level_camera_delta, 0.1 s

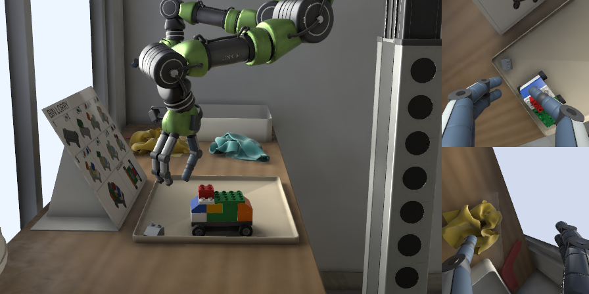R -229 199 1972, -58 81 6, -77 -57 27, 126, tips 0 -75 146, 12 74 147, -12 74 147. L -91 321 1174, -12 99 -4, 64 11 76, 44, tips 0 31 145, 12 -30 147, -12 -30 147. Base. Camera 453, 0 22 98, 100 -1 0

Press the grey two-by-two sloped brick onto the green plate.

R500500500500500500500i500500500m500500500 L489500497509448492501t500500500i500500500m500500500 B500500500
